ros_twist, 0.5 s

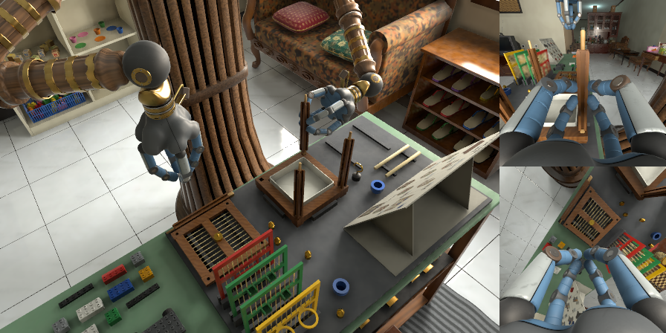R 461 -358 341, 0 0 -100, 100 -9 0, 13, tips 0 -16 179, 16 0 179, 0 16 179, -16 0 179. L 389 103 190, 0 -100 -2, -71 -1 70, 27, tips 0 24 177, 22 -2 177, 1 -23 177, -22 1 178. Base. Camera 1054 -528 973, -58 35 -73, 58 81 -7

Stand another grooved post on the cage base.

right_twist: {linear: {x: 0.000, y: 0.000, z: 0.000}, angular: {x: 0.00, y: 0.00, z: 0.00}}
right_gripper: {position: 0.013}
right_thumb: {thumb_x: 0.000, thumb_y: 0.000, thumb_z: 0.000}
right_index: {index_x: 0.000, index_y: 0.000, index_z: 0.000}
right_middle: {middle_x: 0.000, middle_y: 0.000, middle_z: 0.000}
right_ring: {ring_x: 0.000, ring_y: 0.000, ring_z: 0.000}
left_twist: {linear: {x: 0.000, y: 0.001, z: -0.035}, angular: {x: 0.00, y: 0.00, z: 0.00}}
left_gripper: {position: 0.012}
left_thumb: {thumb_x: 0.000, thumb_y: 0.000, thumb_z: 0.000}
left_index: {index_x: 0.000, index_y: 0.000, index_z: 0.000}
left_middle: {middle_x: 0.000, middle_y: 0.000, middle_z: 0.000}
left_ring: {ring_x: 0.000, ring_y: 0.000, ring_z: 0.000}
cmd_vel: {linear: {x: 0.000, y: 0.000}, angular: {z: 0.000}}
